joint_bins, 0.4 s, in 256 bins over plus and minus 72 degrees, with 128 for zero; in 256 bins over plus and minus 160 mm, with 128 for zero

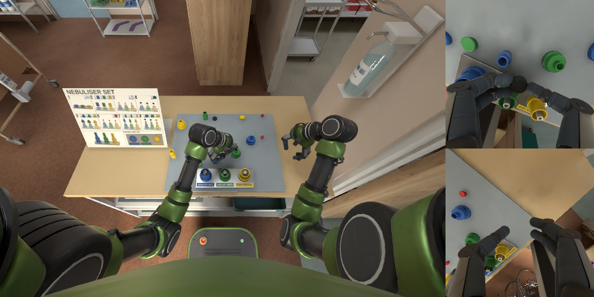R joints 20 3 128 37 -107 135, 454 -288 987, 0 0 -100, -72 -70 0, 34, tips 0 -26 145, 12 25 147, -12 25 146. L joints -23 4 112 27 -83 142, 471 -3 910, 2 -2 -100, 41 -91 3, 19, tips 0 19 128, 12 -18 131, -12 -17 131. Torso joints 643. Base. Head 0 60. Camera 100 -1 1631, 50 0 -87, 0 -100 0

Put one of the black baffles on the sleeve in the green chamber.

128 128 128 128 128 128 69 128 128 128 128 128 128 128 128 128 120 118 136 124 133 133 10 128 128 128 128 128 128 128 128 128 128 128 128 128 128 128
